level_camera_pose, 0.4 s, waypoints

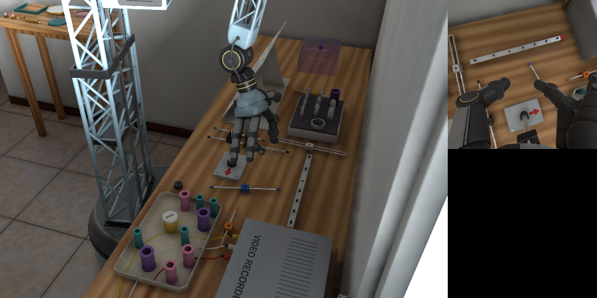R 130 793 1066, 34 89 -30, -61 -4 -79, 48, tips 0 -37 175, 30 124 157, 0 34 178, -30 124 157. Camera 937, 0 61 79, 100 0 0
R533698516534589470439496421048t500500500i500500500m500500500r500500500

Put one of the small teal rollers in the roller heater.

R505699490523589461418497443048
